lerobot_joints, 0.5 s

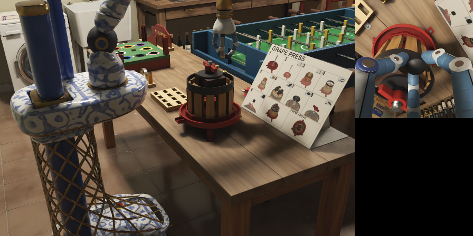R joints 21 25 2 97 -1 58 55, 504 -151 261, 1 1 -100, 28 -96 0, 22, tips 0 -16 145, 18 10 146, -17 9 145. Torso joints 581. Base. Camera -336 -1342 707, 41 79 -45, 88 -48 -4
{"j1.pos": 20.7, "j2.pos": 24.8, "j3.pos": 2.2, "j4.pos": 97.0, "j5.pos": -0.6, "j6.pos": 58.0, "j7.pos": 55.4, "grip.pos": 15, "thumb_x.pos": 0.0, "thumb_y.pos": -16.4, "thumb_z.pos": 145.1, "index_x.pos": 17.9, "index_y.pos": 10.3, "index_z.pos": 145.9, "middle_x.pos": -17.4, "middle_y.pos": 9.3, "middle_z.pos": 145.3, "t1.pos": 581.3, "forward.pos": 0.0, "left.pos": 0.0, "turn_left.pos": 0.0}

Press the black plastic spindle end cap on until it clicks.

{"j1.pos": 28.5, "j2.pos": 12.8, "j3.pos": -1.2, "j4.pos": 106.6, "j5.pos": 0.2, "j6.pos": 61.3, "j7.pos": 44.0, "grip.pos": 17, "thumb_x.pos": 0.0, "thumb_y.pos": 13.3, "thumb_z.pos": 125.4, "index_x.pos": -21.4, "index_y.pos": -13.3, "index_z.pos": 110.9, "middle_x.pos": 21.2, "middle_y.pos": -10.1, "middle_z.pos": 112.4, "t1.pos": 581.2, "forward.pos": 0.0, "left.pos": 0.0, "turn_left.pos": 0.0}
